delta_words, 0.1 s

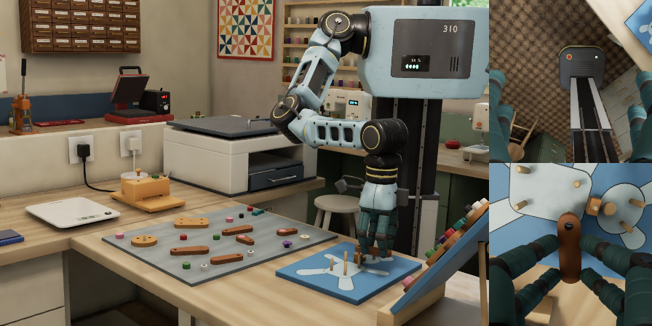R 269 391 1080, 1 100 0, 49 0 87, 17, tips 19 -17 130, 19 16 130, -19 17 130, -19 -17 130. L 568 41 1172, 0 100 0, -100 0 3, 112, tips 19 66 131, 19 -66 131, -19 -66 131, -19 66 131. Base. Camera 455, 0 21 98, 100 -2 0

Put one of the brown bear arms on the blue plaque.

R down 4 close 15t500503499i500494498m500492498r500508498 L right 0 B500500500
